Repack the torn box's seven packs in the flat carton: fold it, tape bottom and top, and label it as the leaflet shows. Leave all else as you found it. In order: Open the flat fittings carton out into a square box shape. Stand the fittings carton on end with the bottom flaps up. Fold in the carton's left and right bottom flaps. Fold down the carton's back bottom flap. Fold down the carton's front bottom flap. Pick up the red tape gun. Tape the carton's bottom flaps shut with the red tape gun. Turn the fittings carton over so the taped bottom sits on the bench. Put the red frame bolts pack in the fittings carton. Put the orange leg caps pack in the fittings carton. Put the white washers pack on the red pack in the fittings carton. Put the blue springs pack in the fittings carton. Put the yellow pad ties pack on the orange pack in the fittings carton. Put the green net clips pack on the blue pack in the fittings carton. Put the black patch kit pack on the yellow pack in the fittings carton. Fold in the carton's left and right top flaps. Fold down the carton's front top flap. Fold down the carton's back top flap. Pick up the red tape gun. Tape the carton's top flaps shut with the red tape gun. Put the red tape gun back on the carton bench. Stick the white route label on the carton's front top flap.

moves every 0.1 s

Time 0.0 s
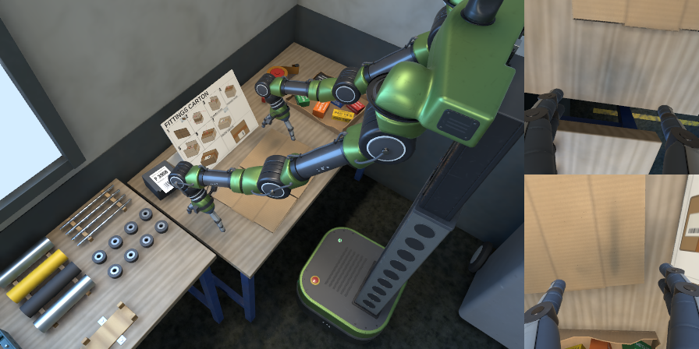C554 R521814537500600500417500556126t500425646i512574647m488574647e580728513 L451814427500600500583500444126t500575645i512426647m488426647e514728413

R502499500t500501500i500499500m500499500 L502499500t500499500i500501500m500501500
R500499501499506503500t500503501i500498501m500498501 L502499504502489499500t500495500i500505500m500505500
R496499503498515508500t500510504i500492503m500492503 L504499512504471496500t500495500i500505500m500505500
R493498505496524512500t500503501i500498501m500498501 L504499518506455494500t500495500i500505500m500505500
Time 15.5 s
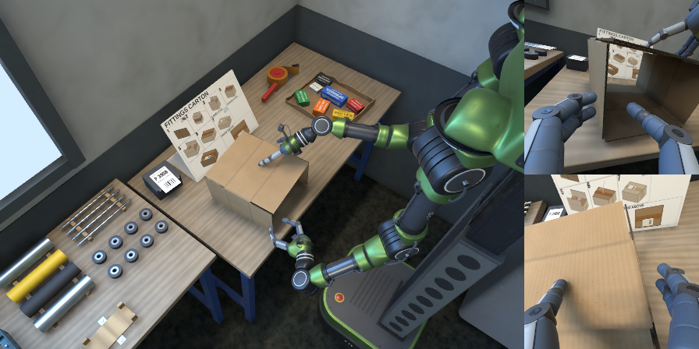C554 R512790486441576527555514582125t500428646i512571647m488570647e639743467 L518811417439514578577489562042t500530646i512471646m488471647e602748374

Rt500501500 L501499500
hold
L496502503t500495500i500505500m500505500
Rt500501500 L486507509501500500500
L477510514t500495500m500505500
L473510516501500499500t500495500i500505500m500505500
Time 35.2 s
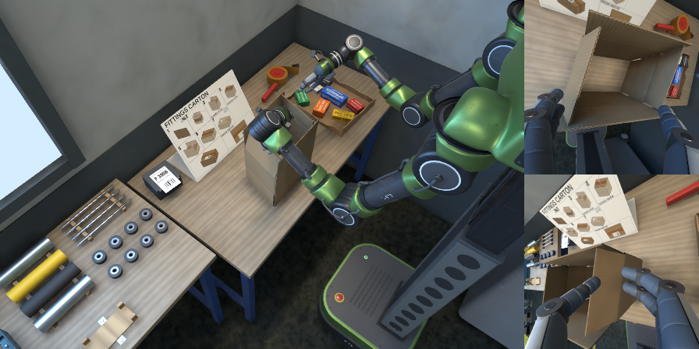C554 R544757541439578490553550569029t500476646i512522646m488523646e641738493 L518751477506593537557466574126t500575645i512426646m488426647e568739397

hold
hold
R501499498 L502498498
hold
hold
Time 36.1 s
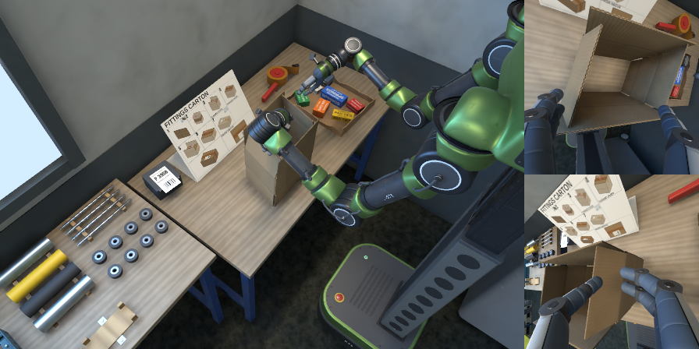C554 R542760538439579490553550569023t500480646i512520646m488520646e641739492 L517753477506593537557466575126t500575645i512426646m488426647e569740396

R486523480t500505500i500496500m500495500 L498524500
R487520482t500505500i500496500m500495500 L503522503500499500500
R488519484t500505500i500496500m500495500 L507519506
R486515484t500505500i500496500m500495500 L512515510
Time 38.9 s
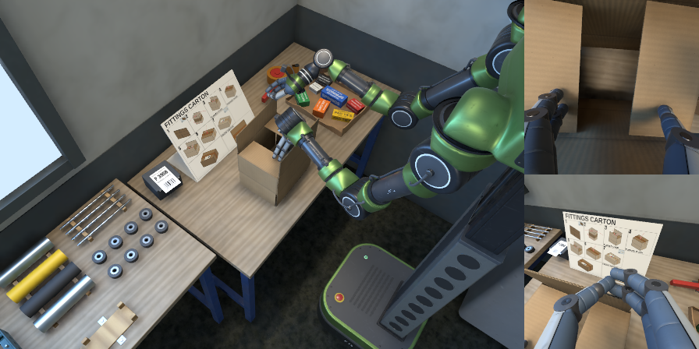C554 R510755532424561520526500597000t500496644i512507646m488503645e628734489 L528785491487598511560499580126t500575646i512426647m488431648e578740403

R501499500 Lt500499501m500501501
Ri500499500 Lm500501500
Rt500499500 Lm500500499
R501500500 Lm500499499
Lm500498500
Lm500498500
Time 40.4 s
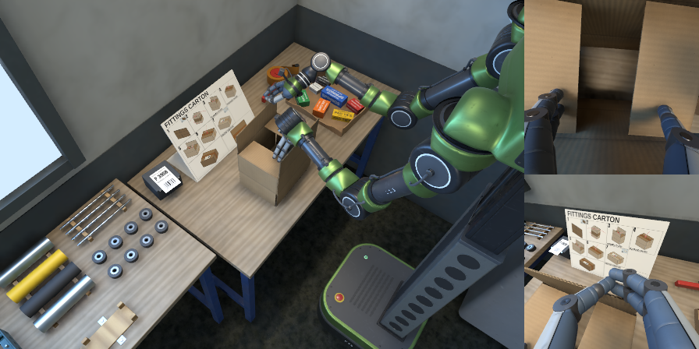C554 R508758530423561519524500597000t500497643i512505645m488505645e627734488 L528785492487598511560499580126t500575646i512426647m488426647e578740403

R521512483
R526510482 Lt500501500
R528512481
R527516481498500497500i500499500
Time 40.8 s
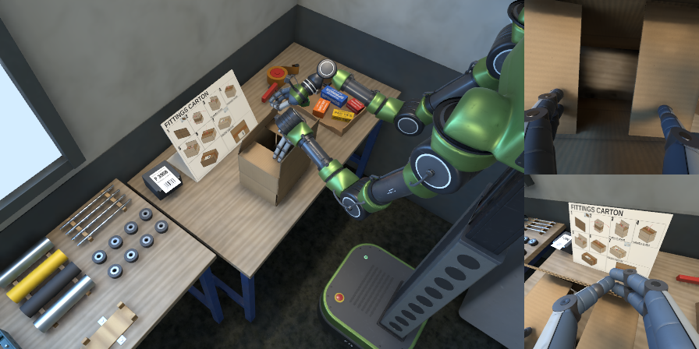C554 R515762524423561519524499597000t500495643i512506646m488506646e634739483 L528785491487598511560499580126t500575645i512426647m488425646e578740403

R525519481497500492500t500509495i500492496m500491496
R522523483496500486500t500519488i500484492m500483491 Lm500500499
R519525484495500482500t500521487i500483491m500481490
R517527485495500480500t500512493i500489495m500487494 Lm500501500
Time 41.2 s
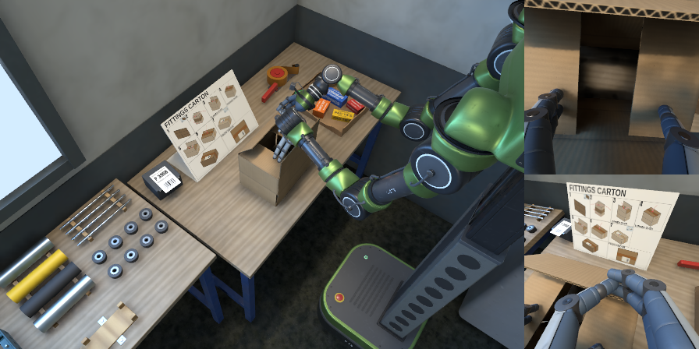C554 R522768519430569517524499597000t500502640i512503644m488504645e637741480 L528785491487599511560499580126t500575646i512426647m488424645e578740403

R514529487494500480500t500504498i500495498m500493497
R511532489495500480500t500497501i500499500m500498499 Lm500502501
R508533492495500481500t500493503i500503501m500501501
R505523496i500503501m500501501 L500491499m500502501
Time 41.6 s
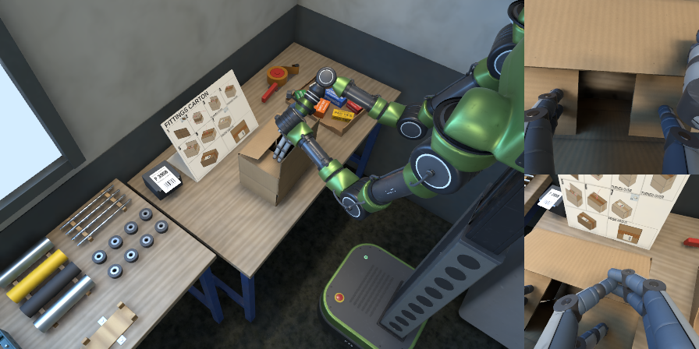C554 R525776516444582514523500597000t500499641i512503645m488504645e634739481 L528785491487599511560499580126t500576645i512426647m488425646e578740403

R501502500499500499500i500503501 L500472500m500503502
R497481504502500511500 L501453498501499502500
R493467507504500519500 L504439496503499505500t500499500m500501501
R488461511506500522500 L509438490506499509500
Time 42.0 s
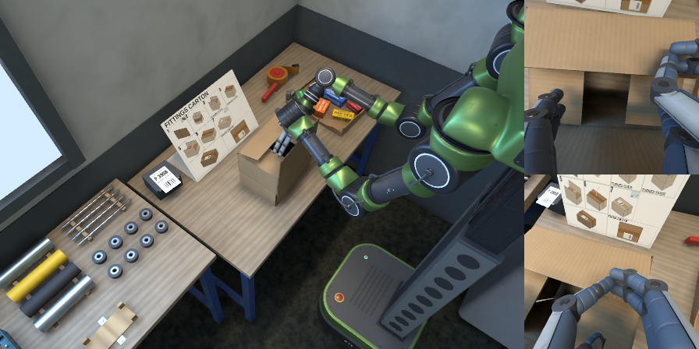C554 R525775516443581514523500597000t500496642i512506646m488504646e635740481 L528774491485598512560499580126t500575646i512426647m488427647e577740403

R483459514506500523500 L513444485509499514500
R475472516504502516500 L517451481512498518500m500499499
R466496516500505505500i500499500 L519454478514498521500
R459518512496507494500t500509495i500492496m500493496 L522455475517498524500
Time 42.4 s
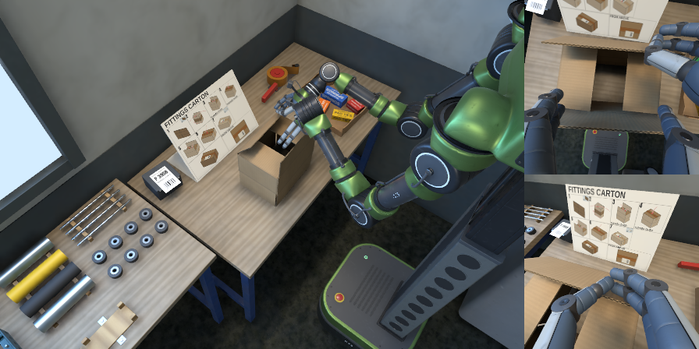C554 R517766521429568518525500597000t500495643i512506646m488505646e634739482 L532757487468592522558501581126t500575645i512426647m488426647e584744396

R457531508493508487500t500519489i500484492m500485492 L525455472519498527500
R460533504493509484500t500520487i500483491m500483490 L526465471521497529500
R464530500493509483500t500512493i500489495m500489494 L526481471521497529500
R470527496495509483500t500504498i500495498m500495498 L524503473519498526500
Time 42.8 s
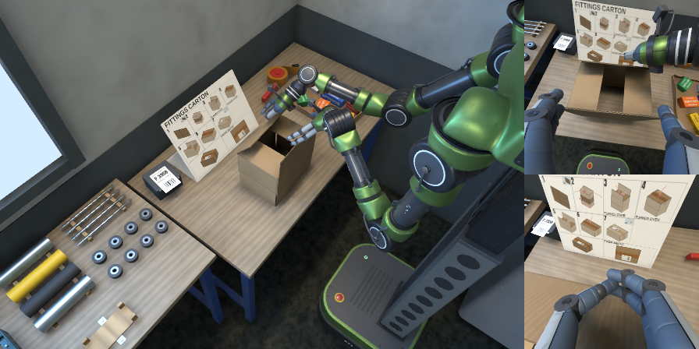C554 R504777524442579518534503594000t500501640i512502644m488502644e619730488 L539746479443573538556500583126t500575645i512426647m488426646e598747377

R474524493495509483500t500498501i500500501m500500501 L520525477516498522500
R482524490497507485500t500494503i500504502m500503502 L516542482512499517500
R491526489498505489500m500503501 L511552487509499513500
R499524491499503493500t500496502 L506552492
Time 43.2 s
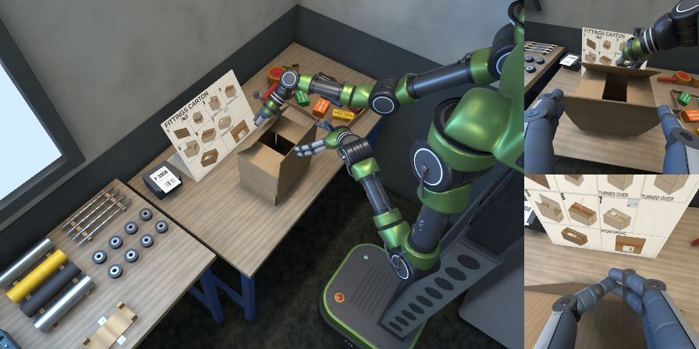C554 R498785521458589519542500591000t500497642i512505646m488504646e606718490 L544755473429553547555499584126t500575645i512426647m488426646e608745355

R502517494 L501546498503500505500
L495534504502500503500
Rt500509495i500492496m500492496 L488521510
R502499500t500520489i500484492m500483492 L482509514499500499500
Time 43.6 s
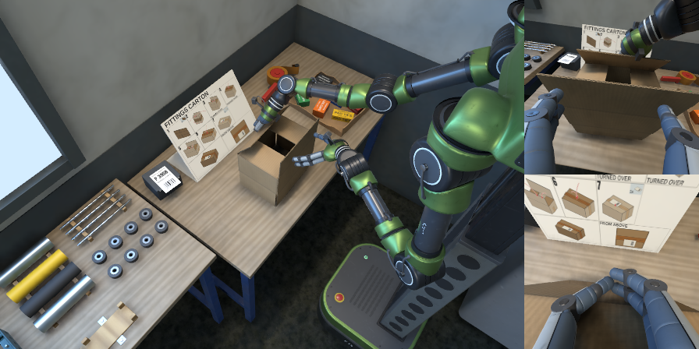C554 R498789520461590519543500590000t500496642i512505646m488505646e604717490 L543767473427548548554499584126t500575645i512426647m488426646e609745352

Rt500523485i500481489m500480489 L477500517495501494500
Rt500515491i500487493m500486493 L474498519492502490500
Rt500507496i500493496m500492496 L472498520491503488500
Rt500501500i500498499m500497499 L472502521491503487500
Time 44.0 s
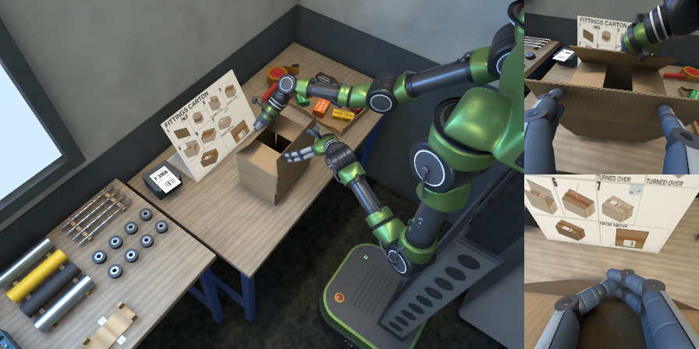C554 R498789520460590519543500590000t500501640i512502644m488502645e604717490 L535768479431556546556500583126t500575645i512426646m488426646e606747363

Rt500495502i500503501m500502501 L472507520491503487500
Rt500505498i500495498m500494497 L472511520490501487500
Rt500515491i500486493m500485492 L472516520490500487500
Rt500520487i500483490m500481489 L475521518489499486500
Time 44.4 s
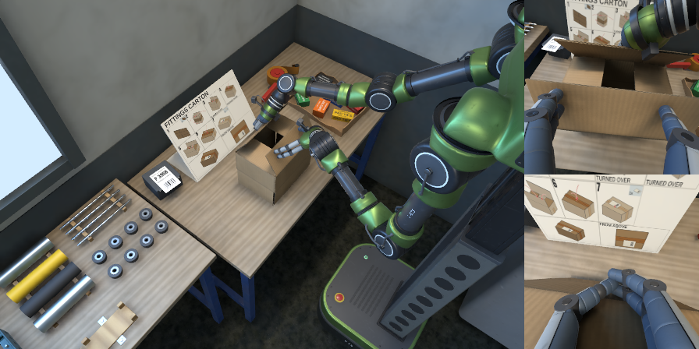C554 R497789520461590519543500590000t500501640i512503645m488503645e603716491 L528771485442570542559500581126t500576645i512426646m488426646e598747377

Rt500518489 L478525516488499487500
Ri500484491 L482527513487498487500t500498501
Rm500482490 L485530511487499488500
Rt500517490 L490527507489499490500t500498502m500501501
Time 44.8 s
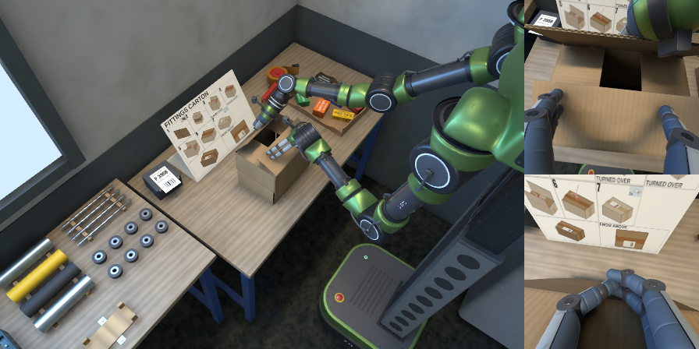C554 R498789520460590519543500590000t500503639i512502644m488502645e604716491 L522779489453582532559502581126t500577645i512426646m488425646e589746388

L494519504493499493500t500497502
Rm500481490 L498511501
Rt500517489 Lt500497501m500504502
Lt500497501
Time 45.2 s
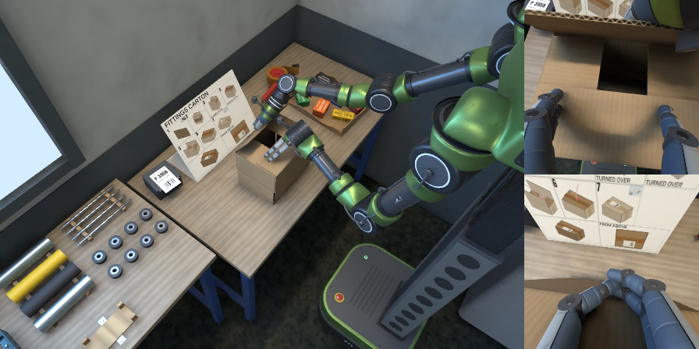C554 R498789520460590519543500590000t500503640i512502644m488502645e604717490 L520783490458586527558503581126t500576646i512426646m488424646e586745392

Lm500505502
R501499498m500482490 L501500498501500501500
R497495501t500505496i500495496m500492495 L505486495506502506500m500505502
R493486504t500482504i500514502m500514501 L511470490511503512500m500506502
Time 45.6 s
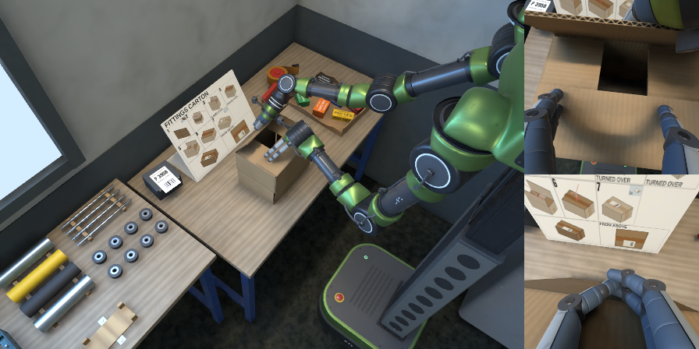C554 R498789520461590519543500590000t500503640i512503644m488502645e604716490 L520782490457586528558503581126t500575646i512426646m488424646e586745392

R493468505t500466505i500521502m500523501 L521457483516503517500
R497450503i500526503 L528451478517502518500t500498500
R503439499t500478502i500519501m500520501 L529448477513501514500
R507438496 L526447478507499508500m500499499
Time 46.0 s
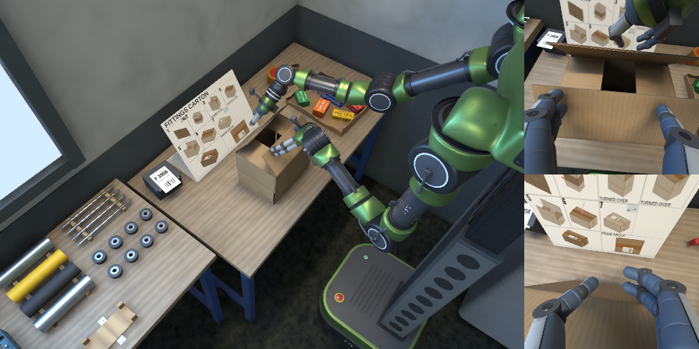C554 R496777521460590519543500590038t500471645i512527647m488525646e604717490 L526768485444572542560500580126t500573646i512426646m488429648e596747379

R507454496i500505500 L519453473502491502500t500502499m500497499
L513462469499484499500
L507476474499484498500
L504487483t500501500
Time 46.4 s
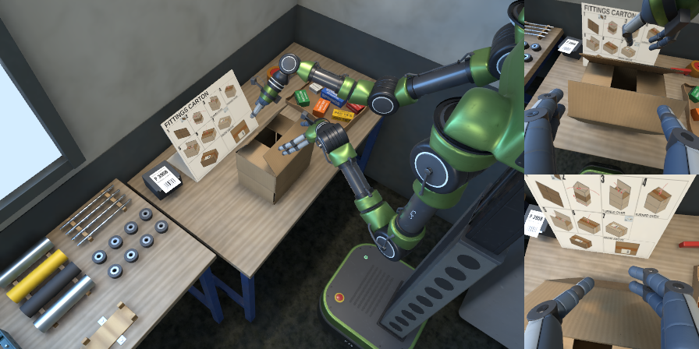C554 R497766520460590519543500590047t500467645i512532647m488531646e606719490 L531755476438570536550500586126t500574645i512426646m488426647e600748373

hold
L502498497500498500500
hold
hold
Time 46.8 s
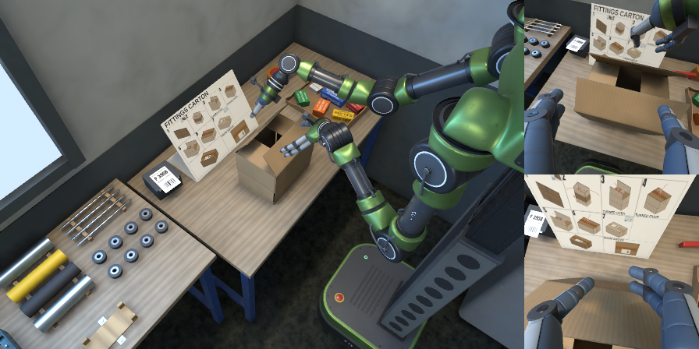C554 R497766520460590519543500590047t500467645i512532647m488532646e606719490 L531754475437571533546500589126t500575645i512426646m488426647e601748373

hold
B501498500
L501499499 B506494500
R501499500 B512487500
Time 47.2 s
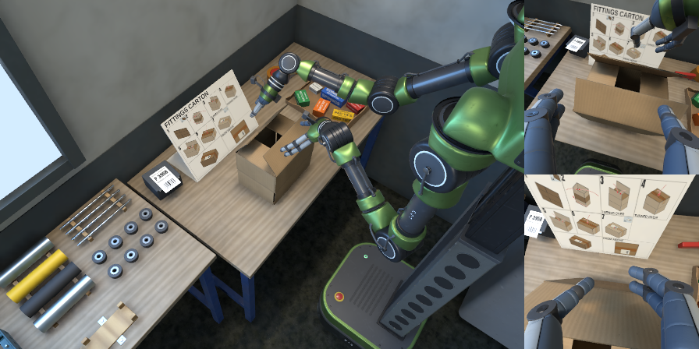C554 R497765522460590520543499590047t500467645i512532647m488532646e606719491 L531754476437570533546499589126t500575646i512426646m488426647e601748374

B519479500
B525471501
B531465501
B536460501
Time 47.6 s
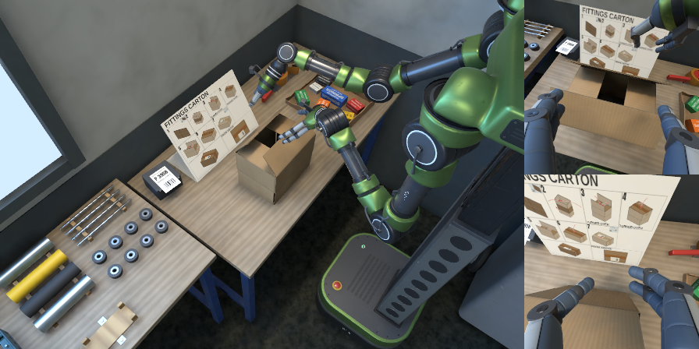C554 R496766535460590519543499590047t500467645i512532647m488532646e604718505 L530754489437571533546500589126t500575646i512426646m488426647e599748388

B540455500
B543452501
B545449501
B547447501
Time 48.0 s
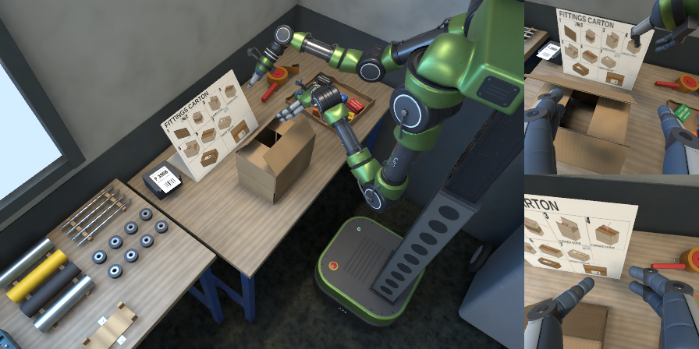C554 R493766561460590519543500590047t500467645i512532647m488532646e602719531 L528754515437571533546500589126t500575646i512426646m488426647e598748414

B549445500
B549445500
B548446501
B546448501
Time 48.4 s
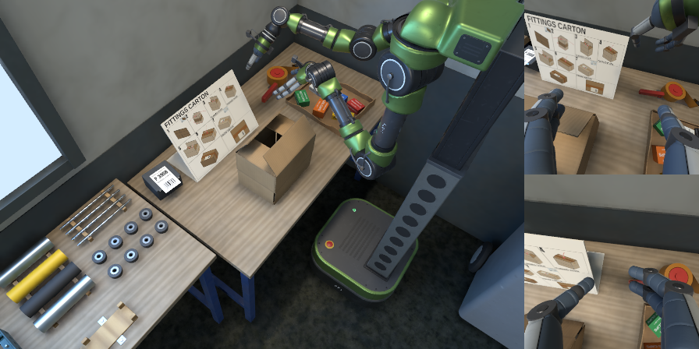C554 R491766595460590519543500591047t500467645i512532647m488532646e600719561 L526754549437571532546500589126t500575646i512426646m488426647e596748444

B544451501
B540455500
B535460501
B530466501
